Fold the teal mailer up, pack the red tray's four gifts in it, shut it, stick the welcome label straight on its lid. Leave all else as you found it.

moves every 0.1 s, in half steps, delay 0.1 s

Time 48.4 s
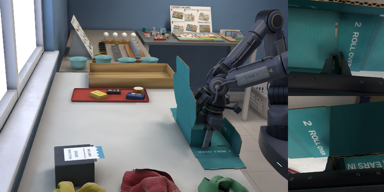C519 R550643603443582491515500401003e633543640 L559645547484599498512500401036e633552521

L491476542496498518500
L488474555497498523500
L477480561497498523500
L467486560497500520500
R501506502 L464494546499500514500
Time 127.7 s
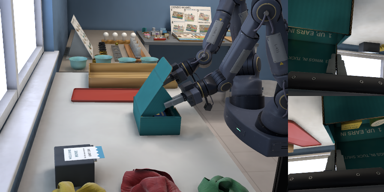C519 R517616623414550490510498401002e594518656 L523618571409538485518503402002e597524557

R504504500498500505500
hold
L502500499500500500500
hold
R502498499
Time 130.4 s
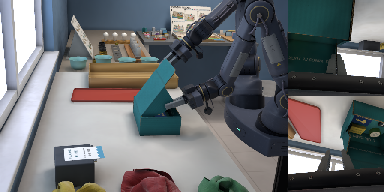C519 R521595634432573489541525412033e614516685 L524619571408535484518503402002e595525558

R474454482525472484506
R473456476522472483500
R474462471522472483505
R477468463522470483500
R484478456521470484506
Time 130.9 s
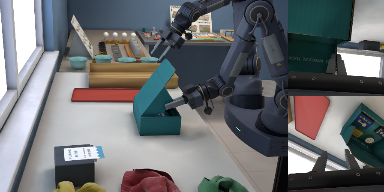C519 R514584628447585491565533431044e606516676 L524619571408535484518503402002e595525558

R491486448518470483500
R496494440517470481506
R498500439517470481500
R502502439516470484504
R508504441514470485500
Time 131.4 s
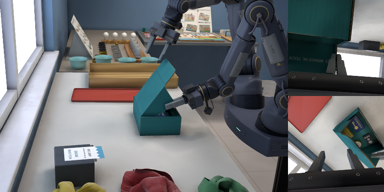C519 R511582614465593494586530458060e594518662 L524619571408535484518503402002e595525558

R515508450511472491500
R525514458510474497500
R532520468509476500500e506500483
R535526473507476501500
R533532477507474501500 L501498502
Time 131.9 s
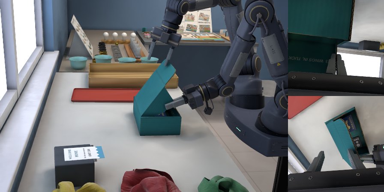C519 R517586602471596496595528485060e592519656 L524619571408535484518504402002e595525558

R529540479507472501500
R521546481507472501500
R511550482505474502500
R503554485505478502493
R493552488503486501500
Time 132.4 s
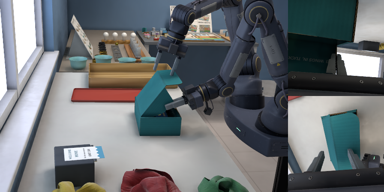C519 R521597598472596496595528510060e590520654 L524619570408535484519504402002e595525558

R488546491501492502500
R487536493
R489524497497500502493
hold
R497506502498502501493
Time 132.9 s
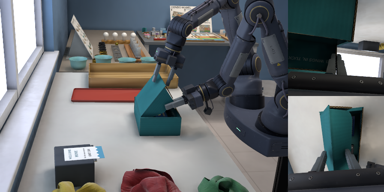C519 R519604596472596496595528514046e587522652 L524619570408535484519504402002e595525557

hold
R496504500499500503493
hold
R500504500498500501500
L502498503500502500512
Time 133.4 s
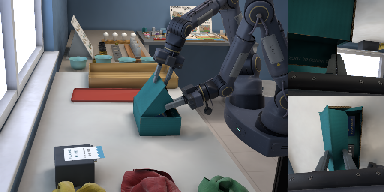C519 R518604597471596496595529514034e587522652 L523619570408535483519504402002e595525558

hold
hold
R500504500498502501503
hold
hold
R500502500 L508494502
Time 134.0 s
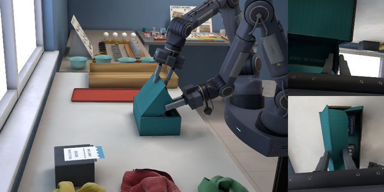C519 R518604597471596496595529514034e587522652 L524619571408535484518504402014e595525558

L521490504
R500502500500500500497 L537484509
L553478509499500498500
L553476496495502496503
R500502500498502501508 L534478471487504489500
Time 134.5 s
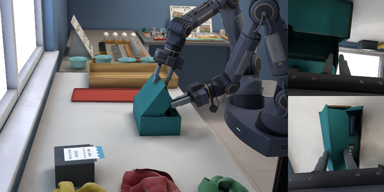C519 R518604596471596496595529514038e587522652 L533615572408536484518502402014e603521555

R503504501 L515484453479506484500
R509508504498500505500 L500488447475508480500
R516516505497500515500 L488490450471508477500
R526526506496500525500 L477490455471508477500
R529534507496502530500 L469492462473508476503
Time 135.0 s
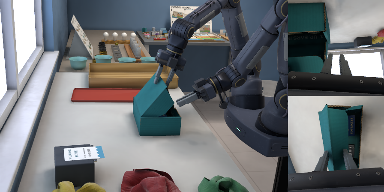C519 R521607597464593494592536514037e592520653 L533612560414547481510480403017e618518547

R527536508495500532500 L467494466473508476500
R525538507495500532500 L466494469471510477500e498496517
R524542505495500532500 L464494470471510477500
R521540504497500527500 L466492469471510477503
R518530504496500518500 L466492469471510477500
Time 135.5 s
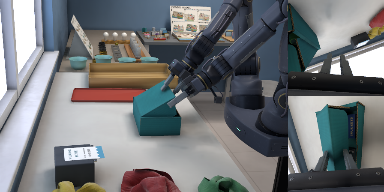C519 R527618598437577491577563511037e606518641 L523610550424560474494454412023e617517550

R514520504499500503505 L466492469471510477500
R514512504502500483500 L466492469471508477500
R514508504506502469513 L468494472474508478500
R514504504506500462500 L475494480479506482500
R517504502506500462510 L487496485486504487500
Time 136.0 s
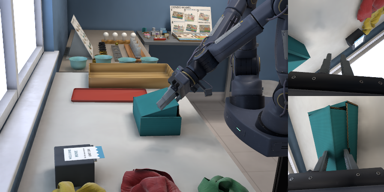C519 R530621598447584493583554512050e598519647 L514609543434566465479438424023e611518555

R518508504504500466500 L496496493493502495500
R517514502502500471500
R514524501502498478500
R513530502503500485500
R508528502501500490500
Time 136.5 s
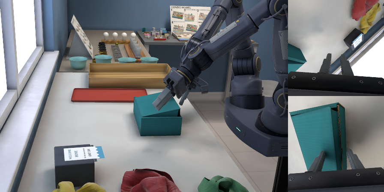C519 R534625599470595495594531514057e589521650 L513609541436567463475436427023e610518556

R505524502
R503520501
R503514501
R503506501
hold
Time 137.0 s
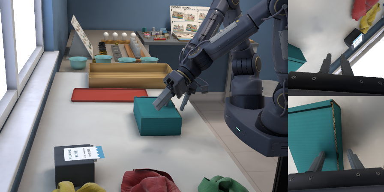C519 R534630599472596495595528514057e587523649 L513609541435567463475436427023e610518556

hold
R501486502 L495500491497504499503
R501468502501500497493 L484502477496510497506
R497450502 L470504455490518494500
R491442508501500497493 L457506439486526492508
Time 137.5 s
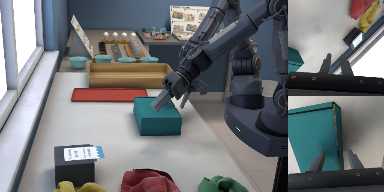C519 R534625599474596496595527514057e588522652 L510609537434567465469434432029e608519554

R477450520500500496500 L449508430483530491500
R461468533501500493500 L447508427483532491500
R441482547502500487493 L446508425483532491500
R428490556503500485500 L448508424483532491504
R423492564503500485493 L448508424482532492500
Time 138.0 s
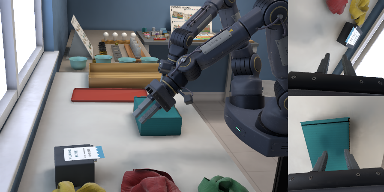C519 R522617608482598497597518514043e583523659 L495612517432568474447429453035e599527539

R422492565503500485500 L448508424482532492500
R422492565503500485493 L449508426483532491500
R428492559503500485500 L453508428483530491500
R448494543500500488493 L468504447487524493500
R467496530501500493500 L481502467492516498500
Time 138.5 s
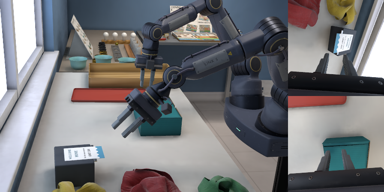C519 R502615624497600499599504515022e570531662 L482615498432571483432430480035e595543517

R486498515501500497493 L492498486496508500500
R497498506
R501498502501500502494
hold
R503498501498500501497
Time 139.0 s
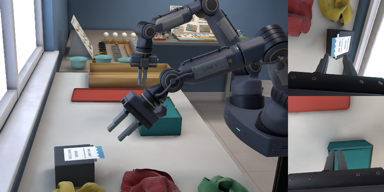C519 R501615625497600500599503515007e568533662 L481615497431571484432429482035e595545514

hold
L502498503
L500498504
hold
hold
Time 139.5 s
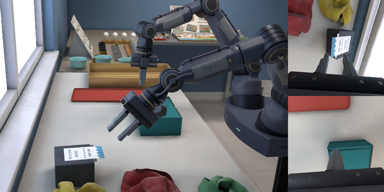C519 R501615625497600499599503515000e569533662 L481615497431571483432429482035e594545515

hold
L497508499
L491520496
L480534493
L472538491
L467540491
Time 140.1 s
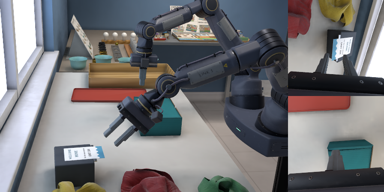C519 R501615625497600499599503515000e569533662 L476623495431571484432429482035e590550514

L466534492
L467520494
L472504495500500500494
L485488497
L496480500
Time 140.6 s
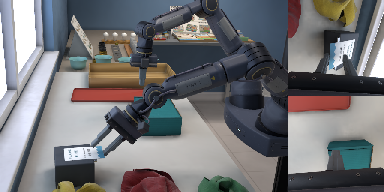C519 R501615625497600499599503515000e569532662 L469626494432571484431430482035e583558513

L499480503
L498492501498500501494
hold
L498500501500500500494
hold
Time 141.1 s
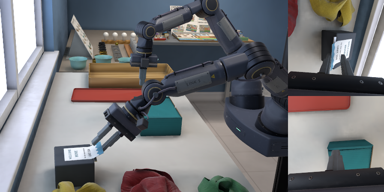C519 R501615625497600499599503515000e569533662 L469624494432571484431430483017e583558513

L504496503501500502494
hold
L503498501500500500496
hold
L501498502500500500497
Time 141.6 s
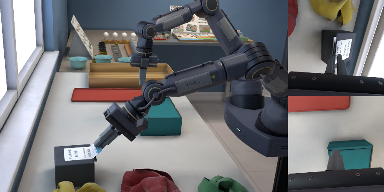C519 R501615625497600499599503515000e569532662 L469624494431571484431430482005e584558513

hold
hold
hold
L504492503
L506480503
L512464505
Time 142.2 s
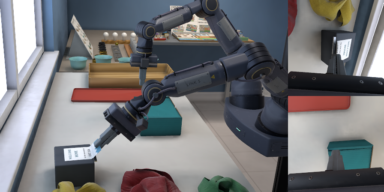C519 R501615625497600499599503515000e569532662 L469623493431571484432429483000e584557513

L519450505
L530438508
L544430512
L546434513
L535454510
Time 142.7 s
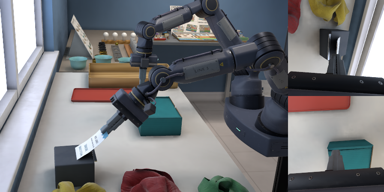C519 R501615625497600499599503515000e569532662 L477607496431571484432429482000e593546514

L520474507
hold
hold
hold
hold
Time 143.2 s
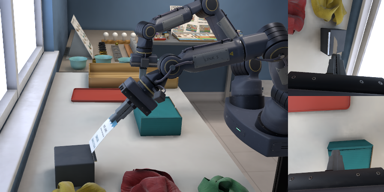C519 R501615625497600499599503515000e569533662 L480604496431571484431429482000e596544515

L507498517
L512498537
L519496567498502501500
L523494590
L527496604500504500500
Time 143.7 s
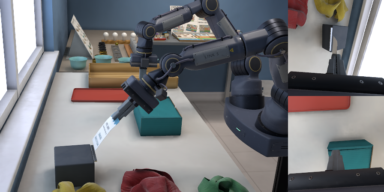C519 R501615625497600499599503515000e569533662 L483604509431571484431429483000e598537521

L530496610
L531498609
L530496610500504500500e507472542
L530498610
L531498609500504500500
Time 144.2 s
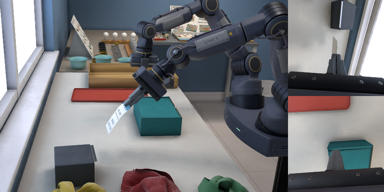C519 R501615625497600499599503515000e569532662 L490604534430570486431429485000e601528533

L530498610
L529498608502502499500
L531498611502504499500
L531498609
L531498611500504500500
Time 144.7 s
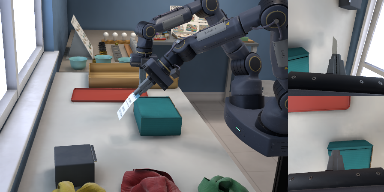C519 R501615625497600499599503515000e569532662 L497603562430571488431429487000e602524544

L530498610
L530500607500504500500
L532500601
L544506583
L558514559500502500500
